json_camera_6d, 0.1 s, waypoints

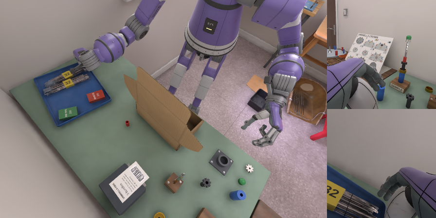R -438 -243 867, -30 24 92, -52 -85 6, 52, tips 16 13 124, 23 80 126, 6 80 126, -10 40 66. L 319 92 588, -70 61 37, -25 -69 68, 54, tips 15 -12 124, 24 -81 125, 7 -81 126, -10 -40 66. Base. Camera 686, 11 -52 -85
{"right": {"position": [-0.438, -0.243, 0.867], "rotation": [-0.802, 0.461, -0.380, -0.518, -0.854, 0.057], "gripper": 0.052, "thumb": [0.016, 0.013, 0.124], "index": [0.023, 0.080, 0.126], "middle": [0.006, 0.080, 0.126], "ring": [-0.010, 0.040, 0.066]}, "left": {"position": [0.319, 0.092, 0.588], "rotation": [-0.671, -0.383, -0.635, -0.246, -0.693, 0.678], "gripper": 0.054, "thumb": [0.015, -0.012, 0.124], "index": [0.024, -0.081, 0.125], "middle": [0.007, -0.081, 0.126], "ring": [-0.010, -0.040, 0.066]}, "base": [0.000, 0.000, 0.000]}

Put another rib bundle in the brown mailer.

{"right": {"position": [-0.440, -0.247, 0.865], "rotation": [-0.798, 0.467, -0.381, -0.524, -0.850, 0.057], "gripper": 0.051, "thumb": [0.015, 0.013, 0.125], "index": [0.023, 0.079, 0.125], "middle": [0.006, 0.079, 0.125], "ring": [-0.010, 0.040, 0.066]}, "left": {"position": [0.319, 0.092, 0.587], "rotation": [-0.670, -0.387, -0.634, -0.240, -0.695, 0.678], "gripper": 0.055, "thumb": [0.015, -0.012, 0.124], "index": [0.024, -0.081, 0.125], "middle": [0.007, -0.082, 0.126], "ring": [-0.010, -0.040, 0.065]}, "base": [0.000, 0.000, 0.000]}
